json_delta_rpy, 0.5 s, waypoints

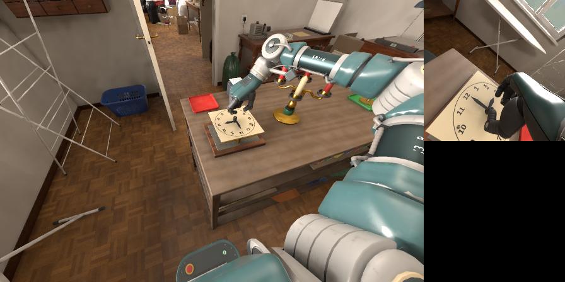R 498 -281 1000, -1 0 -100, -4 100 0, 15, tips 17 26 106, 17 68 107, 6 44 74, -10 40 66, -21 39 60. Base. Head -20 50. Camera 125 -31 1354, 60 -22 -77, -34 -94 0

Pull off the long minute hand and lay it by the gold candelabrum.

{"arm": {"position": {"x": 6.1, "y": 6.2, "z": -57.1}, "rotation": {"roll": 0.0, "pitch": -0.5, "yaw": -5.2}, "thumb": {"thumb_x": 0.0, "thumb_y": -0.2, "thumb_z": 0.1}, "index": {"index_x": -0.4, "index_y": 0.1, "index_z": 0.0}, "middle": {"middle_x": 0.0, "middle_y": 0.1, "middle_z": 0.0}, "ring": {"ring_x": 0.0, "ring_y": 0.0, "ring_z": 0.1}, "little": {"little_x": 0.2, "little_y": 0.1, "little_z": 0.0}}}
